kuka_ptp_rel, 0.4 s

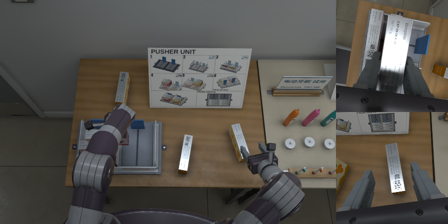R joints 44 -4 69 99 104 43 22, 406 -317 1005, 72 23 -65, 29 -96 -1, 62. L joints -7 -7 62 79 150 -53 121, 403 236 1058, -1 41 -91, 100 6 1, 39. Torso joints 785. Base. Camera 21 -22 2254, 38 2 -92, 7 -100 0

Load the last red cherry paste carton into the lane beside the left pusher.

R: PTP_REL {A1 0.08, A2 -0.55, A3 1.83, A4 -1.39, A5 -0.17, A6 0.02, A7 0.14}
L: PTP_REL {A1 -0.38, A2 4.92, A3 0.43, A4 0.20, A5 -2.22, A6 4.64, A7 3.97}
L: GRIP(34.5)
SET_torso({t1 3.6})
